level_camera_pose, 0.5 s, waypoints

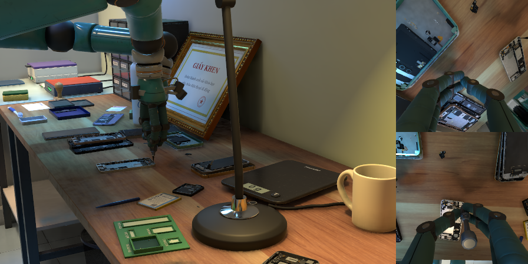R -112 327 1223, 1 100 1, 51 0 -86, 4, tips 0 -10 145, 12 9 146, -12 13 146. L -137 353 1380, -20 95 -23, -34 -29 -90, 0, tips 0 6 145, 12 -4 146, -12 -3 146. Base. Camera 391, -1 25 97, 100 2 0
R472582556501600501551500414004t500500500i500500500m500500500 L466588595480595477466471410000t500500500i500500500m500500500 B500500500

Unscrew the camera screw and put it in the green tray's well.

R471582556501600501551500414000t500514493i500495498m500483492 Lt500498499i500502499m500502500
